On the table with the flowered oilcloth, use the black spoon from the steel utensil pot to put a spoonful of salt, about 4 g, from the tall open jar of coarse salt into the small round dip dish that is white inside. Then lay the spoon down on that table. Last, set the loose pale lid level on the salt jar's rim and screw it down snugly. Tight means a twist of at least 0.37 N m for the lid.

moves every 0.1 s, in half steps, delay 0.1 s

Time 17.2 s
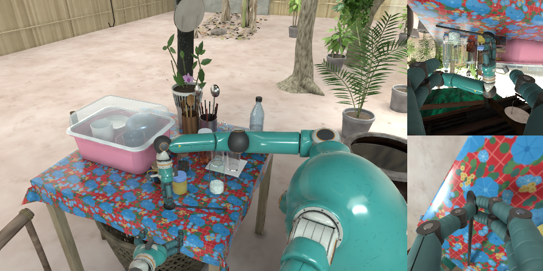C531 R462711471506596471472529591000t500493644i512507646m488505645e532659501 L465684410517534592402500518095t500557646i512445647m488445647e517663312

R495532488
R496518492
R498506498500500502500
hold
hold
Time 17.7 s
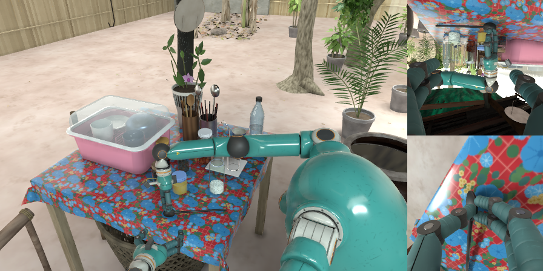C531 R461715469507596471470530591000t500493644i512507646m488505645e531660497 L465684409517534592402500518095t500557646i512445647m488445647e517663312

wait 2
Rt500512494i500488494m500491496
Rt500501500i500499500m500499500
Rt500498500i500501500m500501500
Rt500498500i500503500m500503500
Rt500497499i500504499m500504499
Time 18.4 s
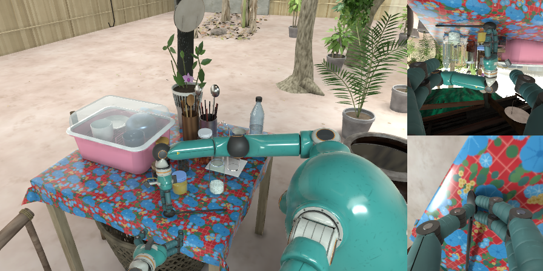C531 R461715469506596471470529591000t500491645i512509647m488506645e531660497 L465684409517534593402500518095t500557646i512445647m488445647e517663312

Rt500492500i500509500m500509501
Rt500489500i500511500m500512501
Rt500490501m500511502
hold
hold
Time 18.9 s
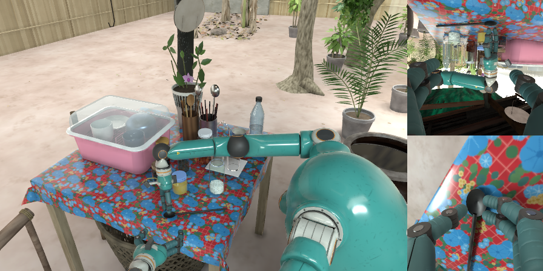C531 R461715469506596471470529591022t500480645i512519646m488518646e531660498 L465684409517534593402500518095t500557646i512445647m488445647e517663312

Rm500502500
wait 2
R498482504
R498462508
R498450510
R498450510
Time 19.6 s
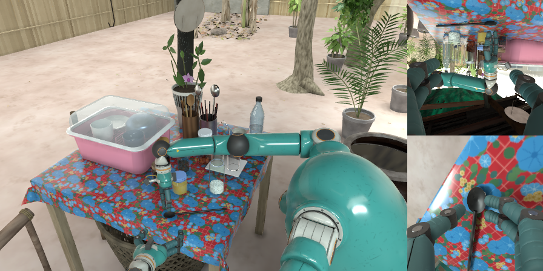C531 R461711470506596471470529591025t500479645i512521646m488521646e531658498 L465684409517534593402500518095t500557646i512445647m488445647e517663312

R496454510
R498462508
R500480504
R500494502
hold
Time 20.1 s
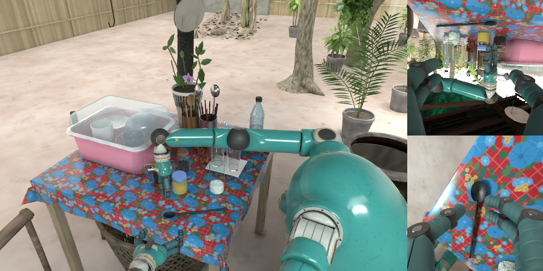C531 R460701472506596471470529591025t500479645i512521646m488521646e531651497 L465684409517534593402500518095t500557646i512445647m488445647e517663312

hold
Rt500497501i500503501m500503501
Rt500484505i500516504m500515504
Rt500465505i500532504m500531504
Rt500457501i500546500m500546500
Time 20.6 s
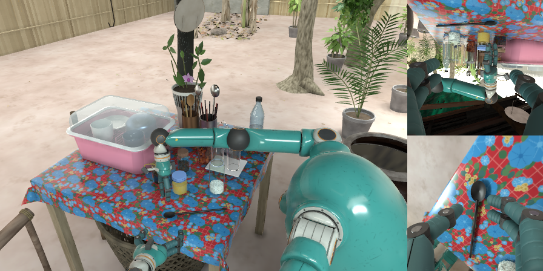C531 R460701472506596471470529591041t500471648i512528649m488528649e531651497 L465684410517534593402500518095t500557646i512445647m488445647e517663312

Rt500463496
Rt500477495i500526495m500527495
Rt500486496
Ri500506498m500506498
hold
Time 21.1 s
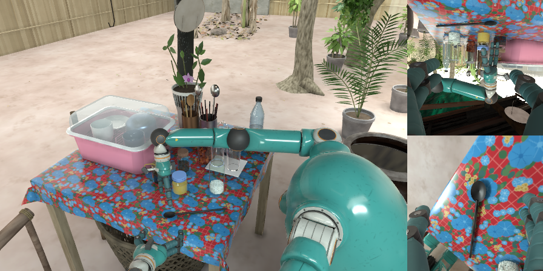C531 R460701472506596471470529591126t500426646i512572647m488573647e531651497 L465684409517534593402500518095t500557646i512445647m488445647e517663312

Rt500499500
R508496498502504500500t500510500i500491500m500491500
R524488493502512498500t500513500i500488500m500488500
R540480490504518494500t500512500i500488500m500488500e517526567
R553472483506524492500t500509500i500489500m500489500
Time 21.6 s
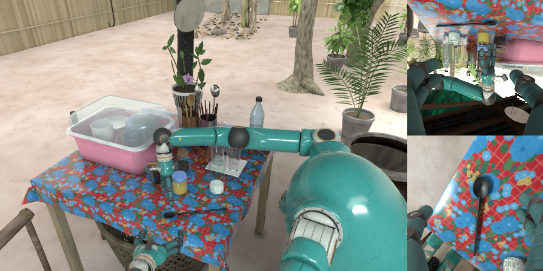C531 R464699471506596472476528593113t500434646i512564647m488564647e532653503 L465684409517534593402500518095t500557646i512445647m488445647e517663312

R563468477506530492500t500507500i500489500m500489500
R571466477506534492500t500506500i500488500m500489500
R575462476508536490500t500506500i500489500m500489500e520486551
R573462477508536490500t500507500i500489497m500489497e518460545
R573462475506534490500t500507499i500488492m500489493e518460537
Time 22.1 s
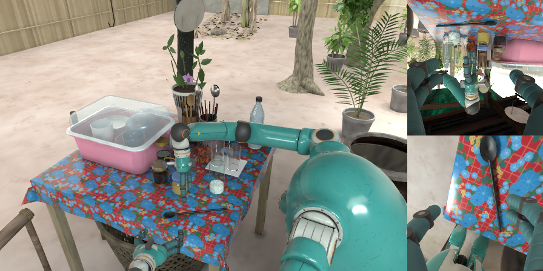C531 R482690466505597477507523597088t500444646i512548647m488549647e537656519 L465684410517534593402500518095t500557646i512445647m488445647e517663312

R575462474506534490500t500508500i500488488m500488488
R575462474508536490500t500509498i500488486m500488486e515460523
R575462474508536490500t500509495i500489491m500489490e513452517
R573462475506536490500t500509492i500489495m500489495e511458512
R573462475506536490500t500510488i500490498m500490498
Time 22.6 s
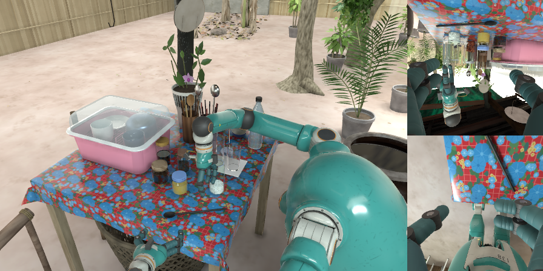C531 R503680459506598481540515590056t500457643i512530632m488530631e542645527 L465684409517534593402500518095t500557646i512445647m488445647e517663312

R575462476508536490500t500512488i500494499m500489499
R575462476508536490500t500510492i500495500m500495500
R573464477506536490500t500508496i500495500m500495500
R567466479506536490500t500506499
R561472481506536490500t500505500
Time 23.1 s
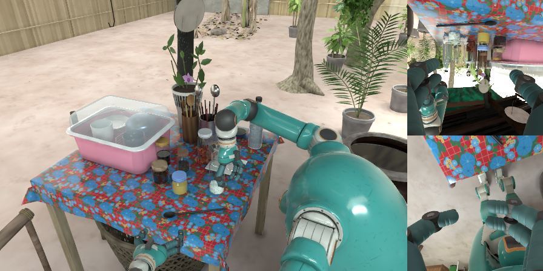C531 R523670453508598485569505572031t500472630i512520631m488519631e544635528 L465684409517534593402500518095t500557646i512445647m488445647e517663312

R549480486506536492500t500508500
R540490492506536494500t500506500
R528500499506536494500t500505500
R516508503506538496500t500501498i500498499m500498499
R502518508504538498500t500500499i500500501m500501500
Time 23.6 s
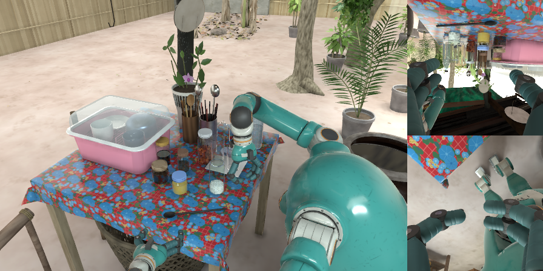C531 R534667451510599487589497545021t500480630i512518630m488518631e546628528 L465684409517534593402500518095t500557646i512445647m488445647e517663312

R495526512504536500500t500501500i500500501m500501500
R489530517504536500500i500501501
R485532519504536500500
R485532519504538500500i500500499
R485532519504538502500
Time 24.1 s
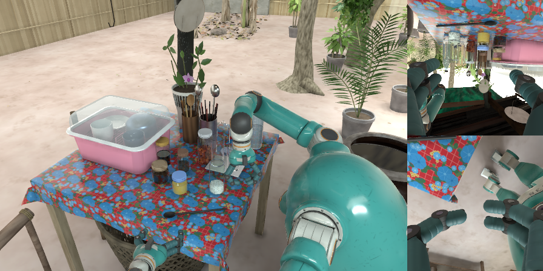C531 R532674455506599488599495511020t500481629i512518631m488518630e548628532 L465684409517534593402500518095t500557646i512445647m488445647e517663312

R485532519506536502500
R485532517506536500500
R485532517504536500500
R485534519504536502500e500516510
R485532519504538502500
